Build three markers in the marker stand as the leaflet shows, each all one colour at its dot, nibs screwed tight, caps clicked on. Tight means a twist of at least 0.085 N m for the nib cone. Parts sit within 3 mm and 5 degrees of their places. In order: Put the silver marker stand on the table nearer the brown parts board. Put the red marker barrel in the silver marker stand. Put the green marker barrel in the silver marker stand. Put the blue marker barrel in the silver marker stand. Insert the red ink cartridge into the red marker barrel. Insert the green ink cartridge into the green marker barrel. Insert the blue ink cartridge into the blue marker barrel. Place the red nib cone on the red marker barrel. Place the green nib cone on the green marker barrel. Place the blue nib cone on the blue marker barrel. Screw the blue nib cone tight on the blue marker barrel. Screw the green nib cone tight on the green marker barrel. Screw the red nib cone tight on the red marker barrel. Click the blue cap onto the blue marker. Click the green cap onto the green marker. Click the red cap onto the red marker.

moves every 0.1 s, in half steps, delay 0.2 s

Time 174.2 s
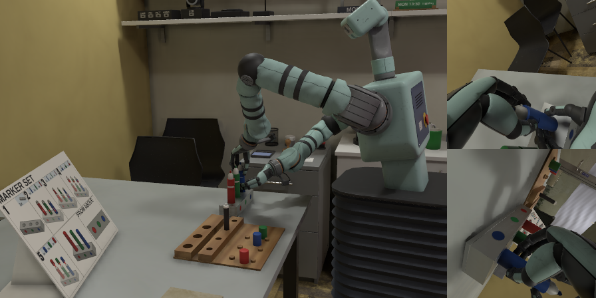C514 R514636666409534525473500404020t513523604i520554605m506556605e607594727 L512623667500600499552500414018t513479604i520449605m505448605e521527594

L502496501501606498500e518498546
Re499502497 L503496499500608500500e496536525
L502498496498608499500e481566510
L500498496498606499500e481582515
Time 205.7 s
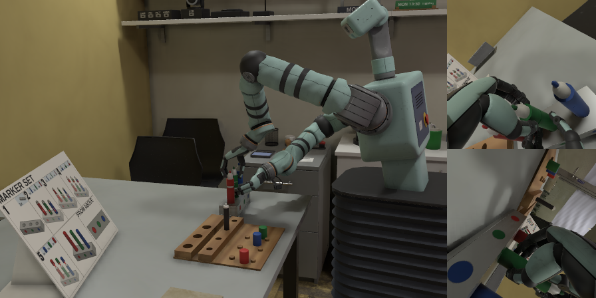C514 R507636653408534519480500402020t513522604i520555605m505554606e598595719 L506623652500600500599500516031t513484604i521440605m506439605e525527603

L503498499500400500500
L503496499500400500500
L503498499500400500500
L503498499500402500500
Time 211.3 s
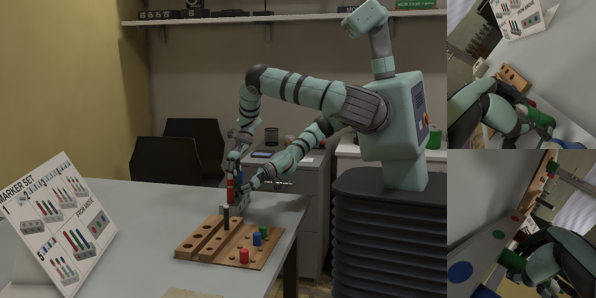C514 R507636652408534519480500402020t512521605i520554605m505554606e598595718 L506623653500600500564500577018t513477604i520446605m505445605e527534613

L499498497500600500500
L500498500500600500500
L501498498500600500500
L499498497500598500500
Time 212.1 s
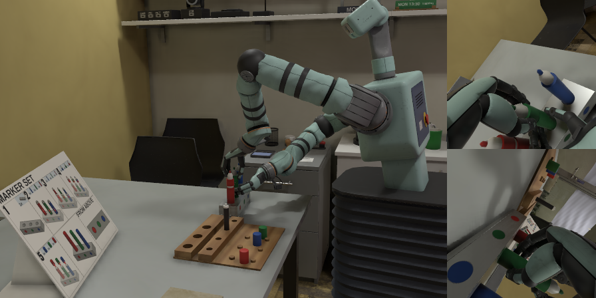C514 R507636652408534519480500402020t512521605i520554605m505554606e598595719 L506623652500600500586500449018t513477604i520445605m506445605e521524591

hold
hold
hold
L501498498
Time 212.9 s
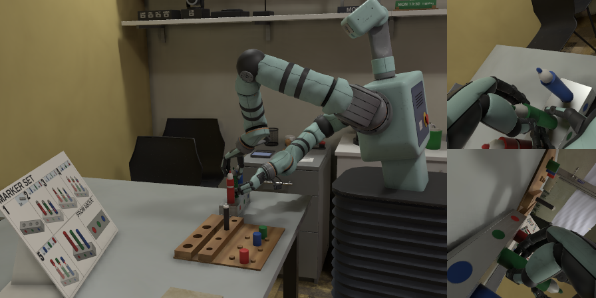C514 R507636652408534519480500402020t513522604i520554605m505555605e598594718 L506623652500600499585500448018t513477604i520445605m506445605e521524590

Lt500492498i499504499m500503499
L502496501t500499500i500501500m500501500
Lt500501500i500499500m500499500
L501496498500494500500t500501500i500498500m500498500
L501498498502458501500t500502500i500497500m500497500
L503498499502418501500t500502500i500497500m500497500
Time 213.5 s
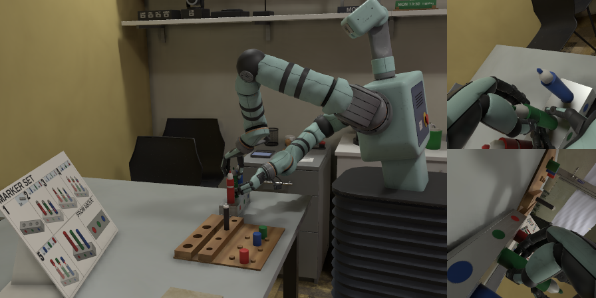C514 R507636652408534519480500402020t513522604i520554605m505554605e598594718 L506623652500600499586500450022t513479605i520444606m506444605e521524590

L503498499500402500500t500508500i500492500m500492500
L504498502500400500500t500508499
L504498502499398502500t500508499
L505498498497398501500t500502500
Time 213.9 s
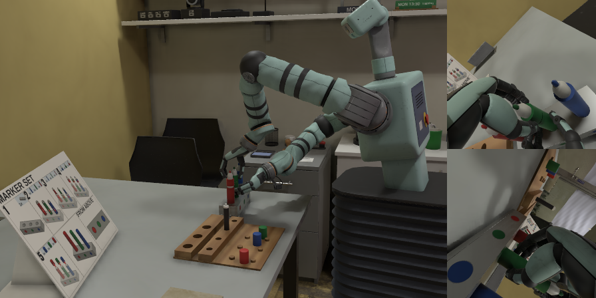C514 R507636652408534519480500402020t513521604i520554605m505554605e598594719 L506623652500600501599500516035t513485605i520437606m506437605e524527603

L505498498500398500500t500499500
L503496499500398500500
L503498499500400500500
L503498499500402500500
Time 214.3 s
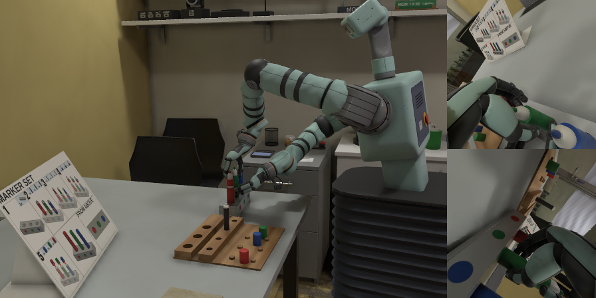C514 R507636652408534519480500402020t513521604i520554605m505554605e598594719 L506623652500600500558500582039t513487604i520435606m506435605e528535613

L503496499500400500500
L503498499500400500500
L501498498500402500500
L502498496500402500500
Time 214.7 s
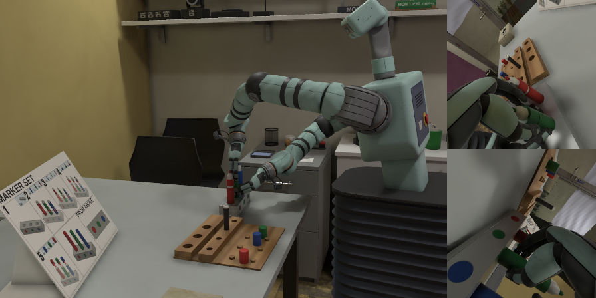C514 R507636652408534519480500402020t513521604i520554605m505554605e598594719 L506623653500600500483500599038t513486604i520435606m506435605e528545617

L502498496502402501500
L502498496502402501500
L502498496500402500500
L502498496500402500500
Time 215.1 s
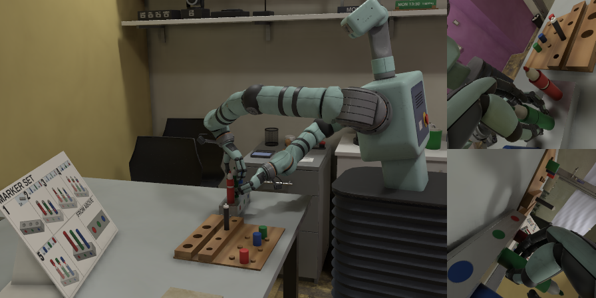C514 R507636652408534519480500402020t513521604i520554605m505554605e598594719 L506623653499600500419500559038t513486604i520435606m506435605e524552612

L503498495502402501500
L505496496502400501500
Rt501515496m500493498 L504496497503400499500
L503496499504400500500
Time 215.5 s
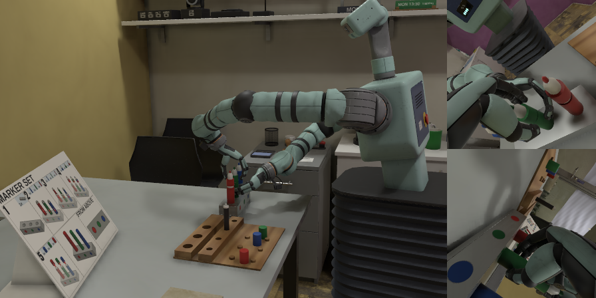C514 R507636652408534519480500402020t513521604i520554605m505554605e598594719 L506624652499600498401499486038t513486604i520435606m506435605e516554593

L503496499504400502500
L504496500504400502500
L504494502504402502500
L504494502502408501500
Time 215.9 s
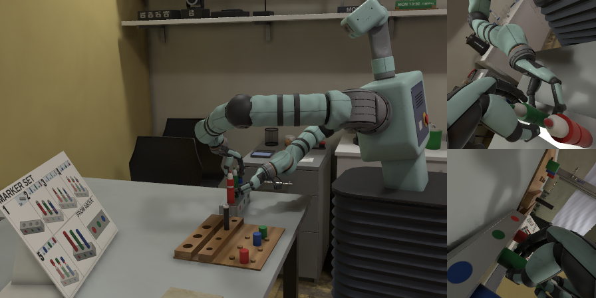C514 R507636652408534519480500402020t513521604i520554605m506554605e598594719 L506624652500600498440499420038t513486604i520435606m506435605e513553572

L506494501504442502500
L506494501504482502500
L504496500502498501500
hold
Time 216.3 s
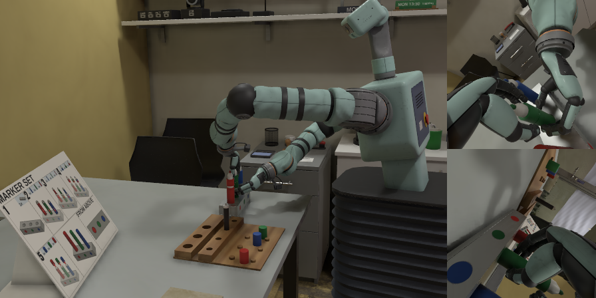C514 R507636652408534519480500402020t513521604i520554605m506554605e598595719 L506623653500600499481499402038t513486604i520435606m506435605e513545567

hold
hold
hold
L504496502
hold
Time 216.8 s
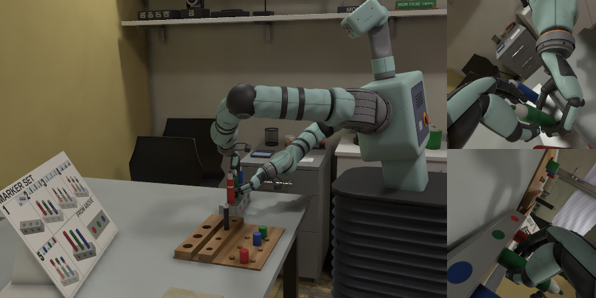C514 R507636652408534519480500402020t513521604i520554605m506554605e598594719 L506623653500600500481500402038t513486604i520435606m506435605e513545567

hold
L504498500t500498500i500503500m499502500
Lt500495500i500506500m499505500
hold
Lt500496500i500506500m500505500
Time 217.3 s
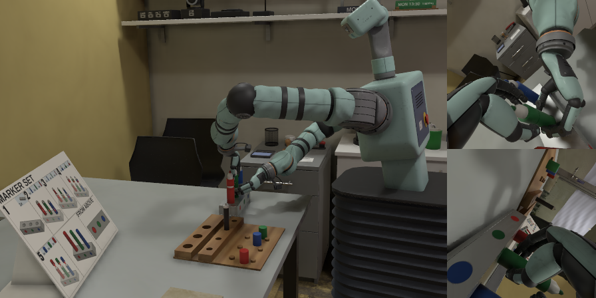C514 R507636652408534519480500402020t513521604i520554605m506554605e598594719 L507624653500600500480500402037t513486604i520436606m505436605e513545567

Lt500496500i500506500m500505500
Lt500496500i500506500m500505500
Lt500496500i500506500m500505500
Lt500496500i500506500m500505500
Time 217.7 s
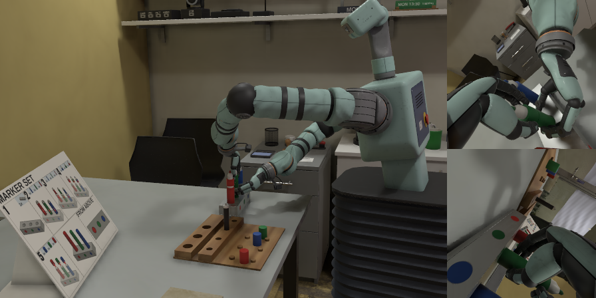C514 R507636652408534519480500402020t513521604i520554605m506554605e598594719 L507624653500600500480500402025t513481604i520444606m505443605e513545567

L503496499500504500500t500499500i500502500m500501500
L503498499500536500500t500494499i499504499m500502499
L501498498498576499500t501488497i498506498m500504498
L503498499498594499500t501484496i498508497m500506497
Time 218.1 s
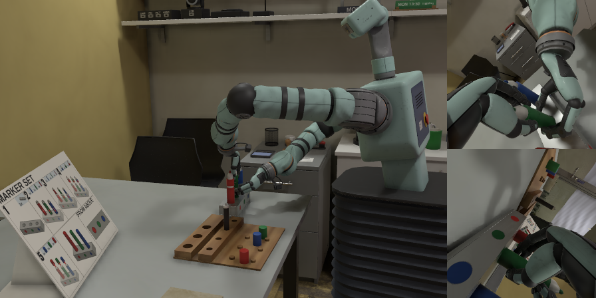C514 R507636652408534519480500402020t513521604i520554605m506554605e598594718 L507623653499600500475499403021t513480605i521447606m505445606e513548567

L504498500500600500500
L504498500500602500500t500485496i499509497m500508497
L504496502500602500500
L504496502499602502500
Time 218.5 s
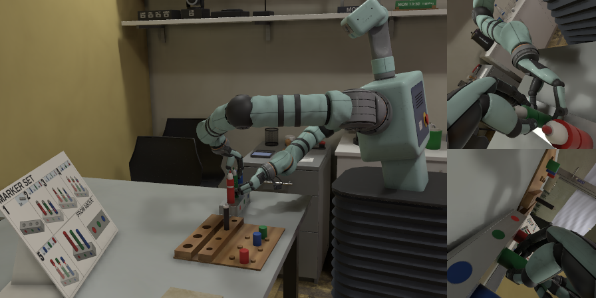C514 R507636652408534519480500402020t513521604i520554605m506554606e598594719 L507624652500600500417500444018t514478604i520448606m505446605e513555582

L504496500497600501500
L503496499496600503500
L503496499498602504500
L504496500498602504500
